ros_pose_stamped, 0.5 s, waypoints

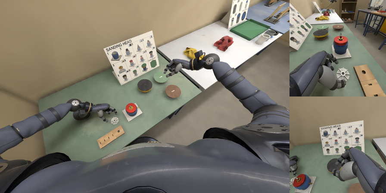R 501 -202 243, -19 71 -68, 97 26 0, 5, tips 16 33 125, 16 62 125, 7 44 75, -10 40 66, -21 39 60. L 344 187 50, -47 -33 -82, -57 82 0, 38, tips 15 -11 124, 15 -83 125, 7 -43 74, -10 -40 66, -21 -39 60. Base. Camera 115 -9 689, 48 -7 -87, -14 -99 0
right_pose: {position: {x: 0.5006, y: -0.2023, z: 0.2427}, orientation: {x: -0.560, y: -0.726, z: -0.242, w: 0.317}}
right_gripper: {position: 0.0051}
right_thumb: {thumb_x: 0.0156, thumb_y: 0.0325, thumb_z: 0.1247}
right_index: {index_x: 0.0156, index_y: 0.0615, index_z: 0.1254}
right_middle: {middle_x: 0.0066, middle_y: 0.0437, middle_z: 0.0745}
right_ring: {ring_x: -0.0097, ring_y: 0.0401, ring_z: 0.0658}
right_little: {little_x: -0.0213, little_y: 0.0394, little_z: 0.0597}
left_pose: {position: {x: 0.3442, y: 0.1871, z: 0.0501}, orientation: {x: 0.285, y: -0.910, z: 0.090, w: 0.287}}
left_gripper: {position: 0.0375}
left_thumb: {thumb_x: 0.0152, thumb_y: -0.0107, thumb_z: 0.1245}
left_index: {index_x: 0.0154, index_y: -0.0830, index_z: 0.1254}
left_middle: {middle_x: 0.0065, middle_y: -0.0435, middle_z: 0.0741}
left_ring: {ring_x: -0.0098, ring_y: -0.0401, ring_z: 0.0662}
left_little: {little_x: -0.0212, little_y: -0.0390, little_z: 0.0599}
base: {forward: 0.0000, left: 0.0000, turn_left: 0.000}

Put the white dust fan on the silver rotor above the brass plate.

right_pose: {position: {x: 0.5007, y: -0.2023, z: 0.2426}, orientation: {x: -0.560, y: -0.726, z: -0.242, w: 0.317}}
right_gripper: {position: 0.0052}
right_thumb: {thumb_x: 0.0156, thumb_y: 0.0323, thumb_z: 0.1248}
right_index: {index_x: 0.0157, index_y: 0.0616, index_z: 0.1259}
right_middle: {middle_x: 0.0066, middle_y: 0.0437, middle_z: 0.0746}
right_ring: {ring_x: -0.0100, ring_y: 0.0409, ring_z: 0.0652}
right_little: {little_x: -0.0211, little_y: 0.0394, little_z: 0.0598}
left_pose: {position: {x: 0.3351, y: 0.1793, z: 0.0231}, orientation: {x: 0.263, y: -0.916, z: 0.083, w: 0.289}}
left_gripper: {position: 0.0377}
left_thumb: {thumb_x: 0.0153, thumb_y: -0.0106, thumb_z: 0.1245}
left_index: {index_x: 0.0154, index_y: -0.0832, index_z: 0.1254}
left_middle: {middle_x: 0.0067, middle_y: -0.0435, middle_z: 0.0742}
left_ring: {ring_x: -0.0099, ring_y: -0.0401, ring_z: 0.0667}
left_little: {little_x: -0.0206, little_y: -0.0390, little_z: 0.0598}
base: {forward: 0.0001, left: 0.0000, turn_left: 0.000}
